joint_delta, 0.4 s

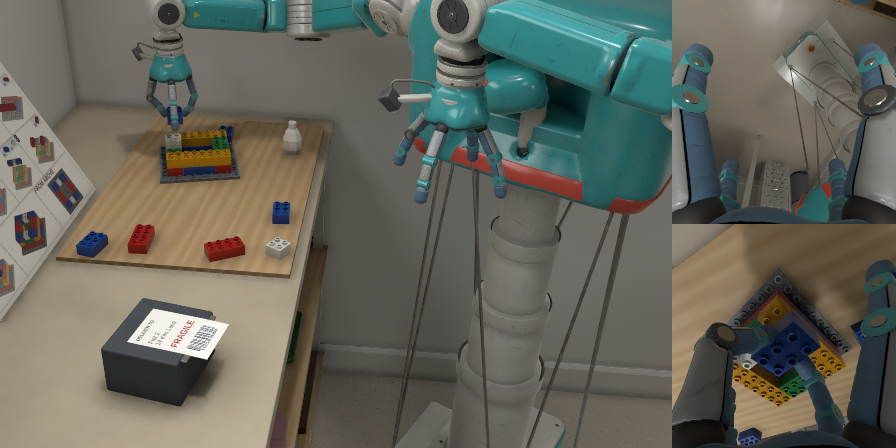R joints -35 61 47 86 -111 98 9, 127 -742 908, 0 0 -100, -72 69 0, 25, tips 0 -17 122, 79 0 121, 0 21 123, -78 0 121. L joints 98 26 -66 100 -80 96 5, 355 -7 1089, 0 0 -100, 0 -100 0, 126, tips 0 73 123, 73 0 123, 0 -73 123, -73 0 123. Torso joints 475. Base. Camera 1184 359 1541, -72 -47 -51, -56 83 4

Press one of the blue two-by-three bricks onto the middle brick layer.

R523496466479487476504485t500527481i496500501m500461469r501500501 L500500500499501500500500 B500500500
